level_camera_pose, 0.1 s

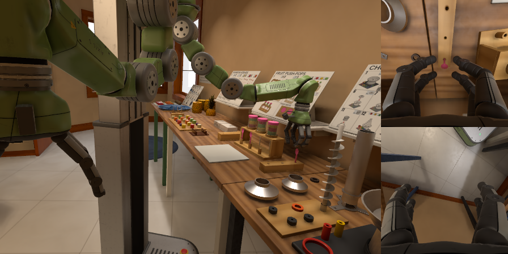R -202 177 269, 0 100 0, 83 0 55, 126, tips 18 -74 147, 18 74 147, -18 74 147, -18 -74 147. L 489 283 930, -1 100 0, -24 0 97, 31, tips 18 24 147, 18 -24 146, -18 -24 147, -18 24 147. Base. Camera 415, 1 24 97, 100 -5 0
R449544317500600500583500555126t500500500i500500500m500500500r500500500 L622571482499600500476500597031t500500500i500500500m500500500r500500500 B500500500

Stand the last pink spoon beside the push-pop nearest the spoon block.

L623572483500600500476500597031m500501500
